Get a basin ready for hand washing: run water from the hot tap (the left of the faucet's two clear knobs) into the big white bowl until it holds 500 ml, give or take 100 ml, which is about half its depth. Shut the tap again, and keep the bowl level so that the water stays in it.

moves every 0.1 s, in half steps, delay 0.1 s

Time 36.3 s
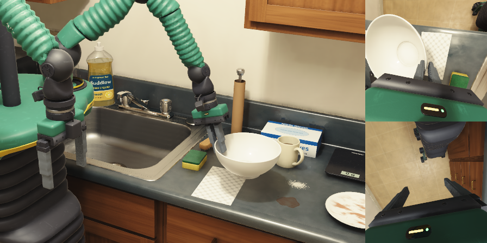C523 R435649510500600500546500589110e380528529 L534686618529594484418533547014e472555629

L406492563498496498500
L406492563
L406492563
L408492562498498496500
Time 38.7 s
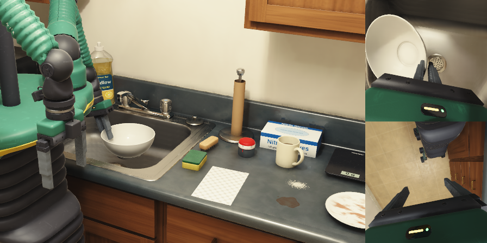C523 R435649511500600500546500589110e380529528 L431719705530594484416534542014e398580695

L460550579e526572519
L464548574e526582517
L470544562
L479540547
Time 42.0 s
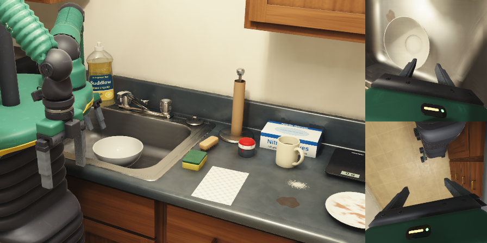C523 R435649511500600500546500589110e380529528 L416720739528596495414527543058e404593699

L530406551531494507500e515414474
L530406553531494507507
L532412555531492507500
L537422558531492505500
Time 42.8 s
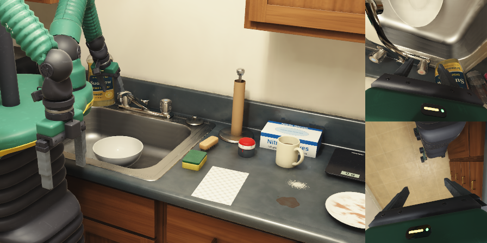C523 R435649510500600500546500589110e380529528 L433688766519590539408502539075e413566689

L531484547514494500500
hold
hold
L498496496
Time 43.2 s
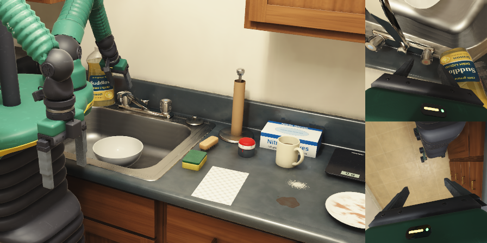C523 R435649511500600500546500589110e380529528 L438686774517587546407499536075e419568690

L498496498
L501508510
L507524525
L512538537
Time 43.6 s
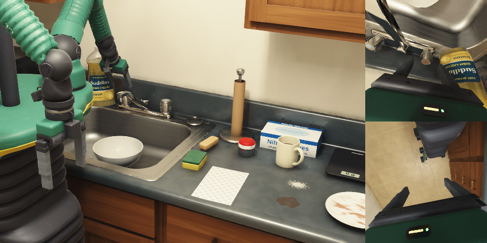C523 R435649510500600500546500589110e380529528 L439688776517587546407499536075e419570691

L513546545
L513552543
L512554537502500498500
L511548529
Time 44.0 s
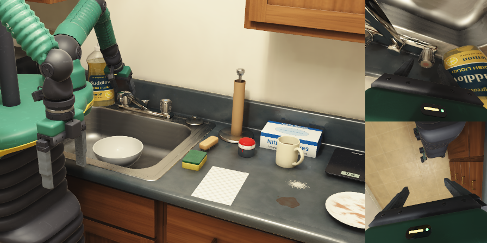C523 R435649511500600500546500589110e380529528 L442699785518587546407500536075e424583696

L506538521502500498460
L504522514502500500460
L500506504502500500460
L500498498502500500460
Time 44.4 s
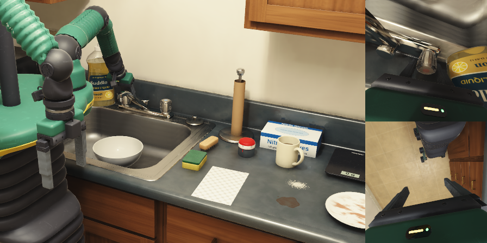C523 R435649511500600500546500589110e380529528 L443706789518587546407500536052e425595698

L498496498502500500490
L498496498500490500490
L496496498500474500490
L494496499500464500500
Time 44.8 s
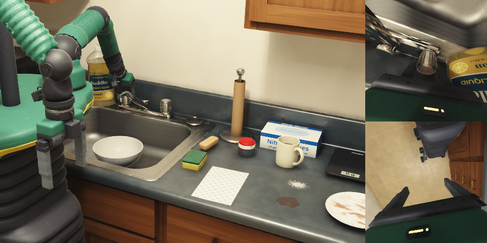C523 R435649510500600500546500589110e380529528 L443706789516587547405500532052e426596698

L494496499502460500500
L494496499502460502500
L496496496500460502500
L496496496500460502500
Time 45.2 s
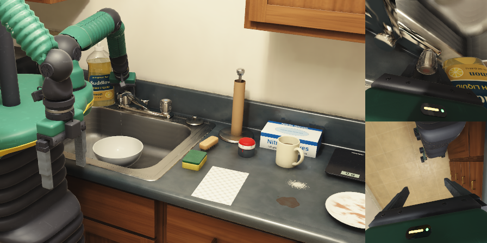C523 R435649510500600500546500589110e380529528 L442706790504587550400501506052e437597695

L496496496500460502500
L498496496502460502500
L498496498502458502500
L498496498502458502500
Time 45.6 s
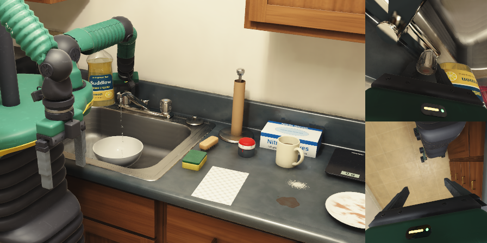C523 R435649510500600500546500589110e380529528 L440707789491587549402502479052e448603691

L498494500502456504500
L498494500502456504500
L498494500502458504500
L498494500500460502500
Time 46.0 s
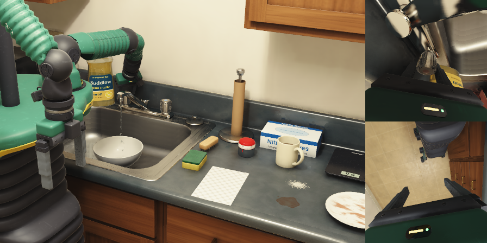C523 R435649510500600500546500589110e380529528 L439706788477587544413501451051e453613688

L500494500500462500500
L500494500500472500500
L502494500500486500500
hold
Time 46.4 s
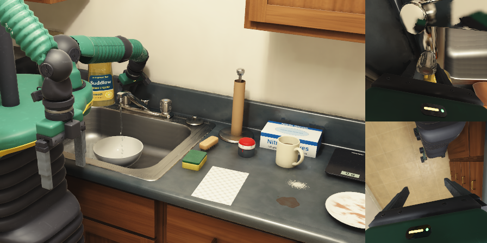C523 R435649510500600500546500589110e380529528 L438707788467587538426501433051e448621689

hold
hold
hold
hold
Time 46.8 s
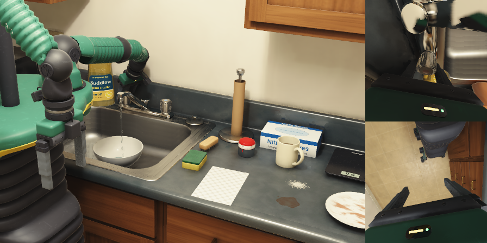C523 R435649510500600500546500589110e380529528 L438707788467587537426501433051e447622690

L504494502
hold
hold
hold
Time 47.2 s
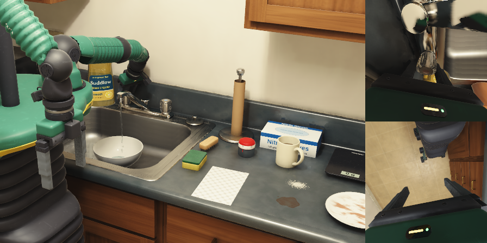C523 R435649510500600500546500589110e380529528 L438707788467587537426501433051e447622690

hold
hold
hold
hold
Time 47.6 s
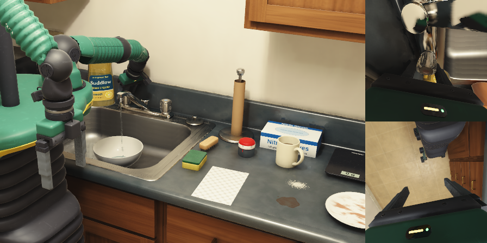C523 R435649510500600500546500589110e380529528 L438707788467587537426501433051e447622690

hold
hold
hold
hold
